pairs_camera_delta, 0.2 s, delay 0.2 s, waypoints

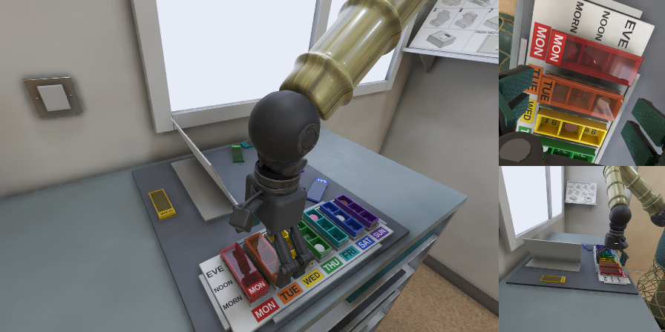R 30 147 416, -5 84 53, -54 -47 70, 112. Base. Camera 398, 4 -85 -53

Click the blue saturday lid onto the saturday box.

position x=+1 y=-9 z=-7 rotation rx=-0.3 ry=+0.1 rz=-0.2 | base forward=+0 left=+0 turn_left=+0.0
